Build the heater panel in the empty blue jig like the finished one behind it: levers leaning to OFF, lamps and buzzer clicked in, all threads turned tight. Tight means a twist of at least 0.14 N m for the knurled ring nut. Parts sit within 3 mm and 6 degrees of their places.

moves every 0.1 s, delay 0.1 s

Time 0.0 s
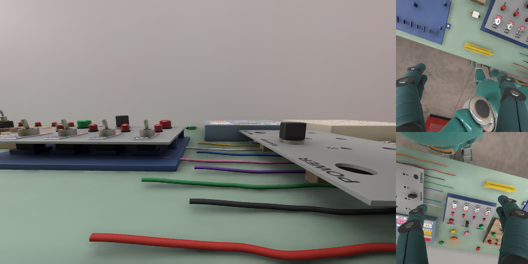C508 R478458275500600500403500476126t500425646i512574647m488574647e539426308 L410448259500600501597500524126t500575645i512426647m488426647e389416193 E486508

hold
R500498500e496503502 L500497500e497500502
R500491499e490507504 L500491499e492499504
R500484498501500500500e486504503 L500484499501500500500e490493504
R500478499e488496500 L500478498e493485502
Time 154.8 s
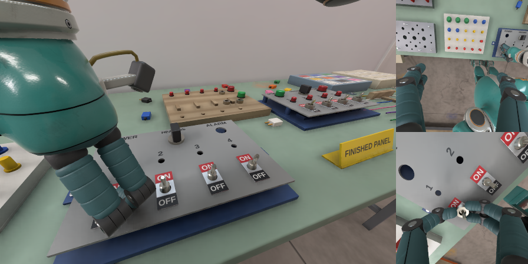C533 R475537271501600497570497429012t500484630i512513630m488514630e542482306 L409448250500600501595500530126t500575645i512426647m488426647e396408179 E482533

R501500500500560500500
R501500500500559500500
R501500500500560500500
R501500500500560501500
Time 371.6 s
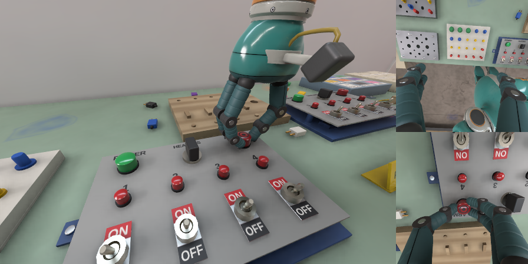C533 R521533298496600500405496469017t500484645i512517646m488518646e597478302 L410447252500600501595500530126t500575645i512426647m488426647e398408180 E482533

Rt500497500i500503500m500503500
R500500500t500497500
Ri500502500m500502500
Rt500498500
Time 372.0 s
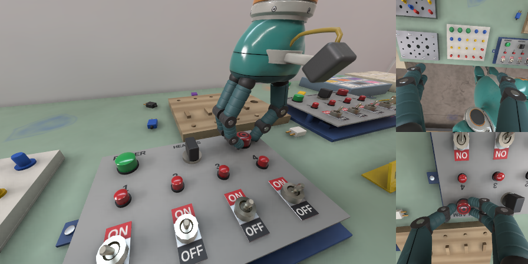C533 R521533298496600500405496469023t500480645i512520646m488521647e597478302 L410447251500600501595500530126t500575645i512426647m488426647e398408180 E482533

R500499500t500498500i500501500
R500496500t500498500i500501501
R500490500t500498500i500501501
R500482500e500486501
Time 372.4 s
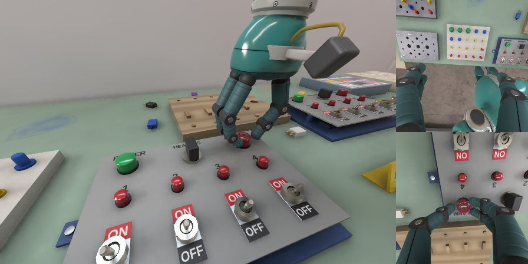C533 R521531298496600500405496469027t500478645i512521647m488522647e597477302 L410447251500600501595500530126t500575645i512426647m488426647e398408180 E482533

R501474500i500501500
R504467502
R509465505t500495500i500505500m500504500
R518466511t500487500i500513500m500513500
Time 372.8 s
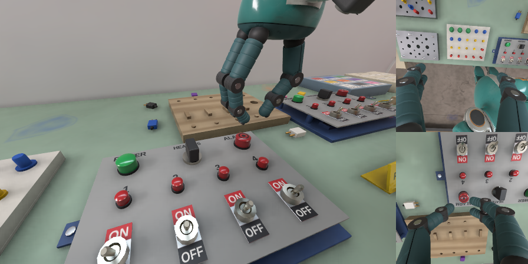C533 R523517299496600501405496469029t500476645i512523647m488523647e599468302 L410447251500600501595500530126t500575645i512426647m488426647e398408180 E482533

R527470516t500485500i500515500m500515500
R536473522
R542476525m500506500
R541480523
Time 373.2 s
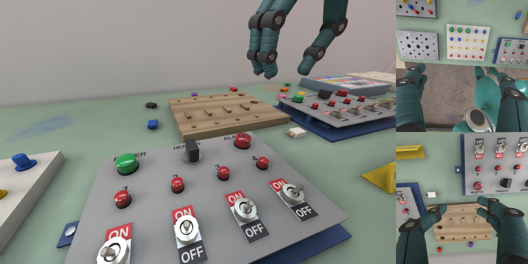C533 R537505308495600500405496469058t500462645i512537647m488537647e612460294 L410447251500600501595500530126t500575645i512426647m488426647e398408180 E482533

R534484520
R523489515i500501500
R515494509
R507497504
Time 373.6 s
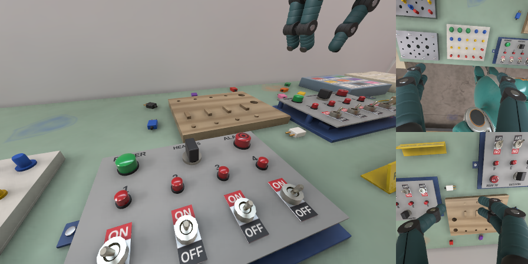C533 R548500314495600500405496469059t500461645i512538647m488537647e619456287 L410447251500600501595500530126t500575645i512426647m488426647e398408180 E482533

hold
hold
hold
hold
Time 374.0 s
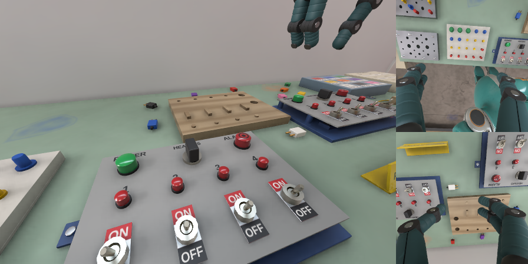C533 R549500315496600500405496469059t500461645i512538647m488538647e619456287 L410447251500600501595500530126t500575645i512426647m488426647e398408180 E482533

hold
hold
hold
hold
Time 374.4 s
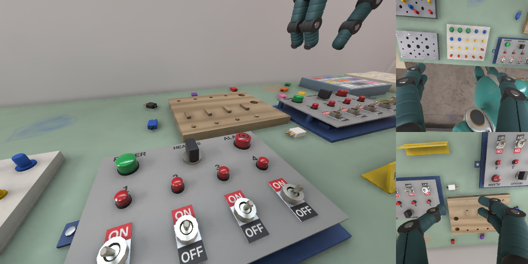C533 R549500315496600500405496469059t500461645i512538647m488538647e619456287 L410447251500600501595500530126t500575645i512426647m488426647e398408180 E482533

done
